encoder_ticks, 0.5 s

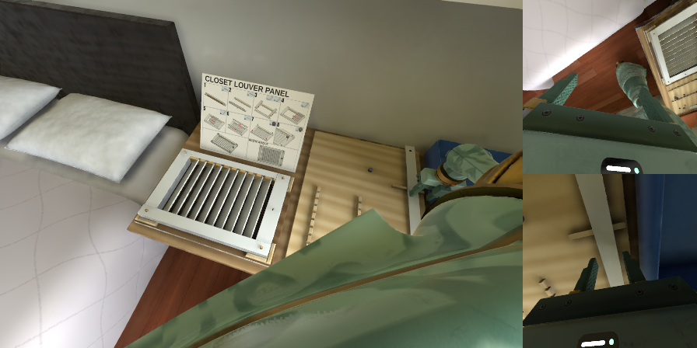R joints -24 50 22 58 83 -73 22, 152 -689 846, 4 -3 -100, -69 -72 0, 45. L joints 114 -22 80 95 -63 -134 -28, 392 413 1368, 0 0 -100, 0 -100 0, 110. Torso joints 490. Base. Head -28 56. Camera 88 -33 1515, 49 -26 -83, -47 -88 0
1778,2623,2300,2705,2995,1216,2295,45,3343,1795,2957,3130,1329,525,1726,110,490,0,0,2048,1730,2686

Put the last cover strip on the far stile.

1834,2605,2267,2643,2970,1245,2255,45,3343,1795,2956,3130,1329,525,1726,110,490,0,0,2048,1730,2686
